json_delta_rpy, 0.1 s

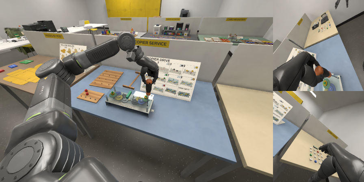R 405 -412 222, 42 2 -91, 91 5 42, 96, tips 15 -12 123, 21 106 124, 4 106 125, -13 107 122, -28 104 102. L 461 262 289, 0 0 -100, -63 78 0, 12, tips 14 -27 124, 16 -62 125, 7 -45 62, -11 -43 56, -22 -42 51. Base. Head 37 38. Camera 81 51 589, 60 47 -64, 60 -80 -3

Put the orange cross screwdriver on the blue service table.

{"left": {"position": {"x": 0.7, "y": -0.4, "z": 1.0}, "rotation": {"roll": -0.1, "pitch": 0.0, "yaw": 2.1}, "grip": 0.00}}
